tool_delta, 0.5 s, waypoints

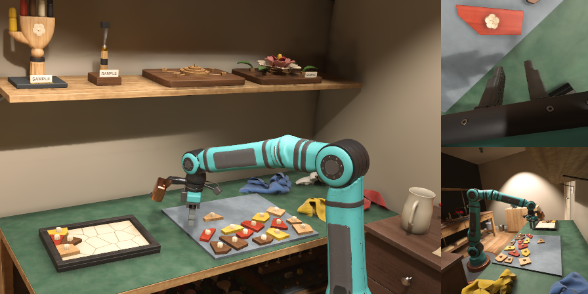R -23 816 1662, 0 100 0, 4 0 -100, 30. Camera 896, 3 30 95, 99 -10 0

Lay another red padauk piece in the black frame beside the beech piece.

R564481514500501499500
